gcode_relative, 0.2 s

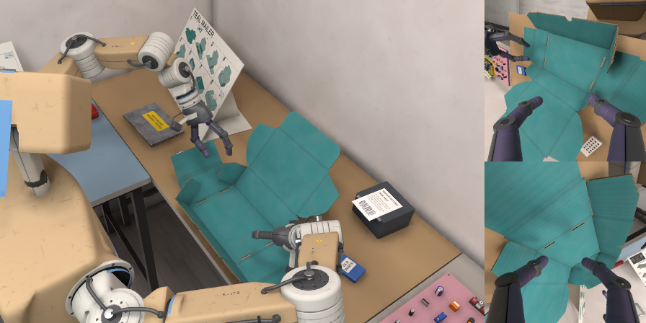R 468 -154 77, 7 66 -75, -78 50 37, 53, tips 0 -35 146, 0 34 147. L 489 100 175, 16 -52 -84, -24 81 -54, 72, tips 0 45 146, 0 -44 147. Base. Camera -59 -659 1019, 47 56 -68, 78 -62 3

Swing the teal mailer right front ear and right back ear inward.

T1 G91 G1 X-6.0 Y-24.9 Z-8.9 A0.7 B-8.1 C9.9 S53.0
T2 G91 G1 X-2.8 Y-49.1 Z-25.7 A4.8 B1.4 C-1.1 S72.2
